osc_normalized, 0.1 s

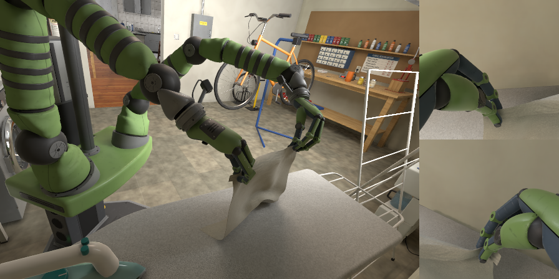R 633 -229 1097, 40 30 -87, 82 -54 19, 0, tips 13 35 146, 24 47 144, 6 50 144. L 771 -19 1097, -12 -48 -87, -82 54 -19, 2, tips 15 -29 147, 24 -45 144, 7 -47 145. Camera 647 -620 1371, -20 86 -46, 95 28 12

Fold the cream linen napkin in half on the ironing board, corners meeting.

[0.078, -0.048, -0.066, -0.010, 0.000, 0.001, 1.00, 0.001, 0.008, -0.001, 0.001, -0.006, -0.001, 0.000, -0.006, -0.001, 0.076, -0.048, -0.066, -0.003, -0.007, -0.001, 1.00, 0.000, 0.000, 0.000, 0.000, 0.000, 0.000, 0.000, 0.000, 0.000]
